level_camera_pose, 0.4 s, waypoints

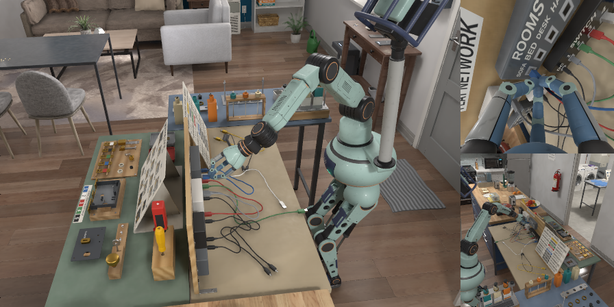R -85 890 1160, -77 64 -6, 64 77 7, 0, tips 0 -5 146, 8 6 148, -7 6 148. Base. Camera 1965, -1 57 82, 100 2 0
R479723540423564494564577507000t500500500i500500500m500500500 B500500500

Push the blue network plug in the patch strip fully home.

R476722540423563494563577506000t500504498i490493495m510492494
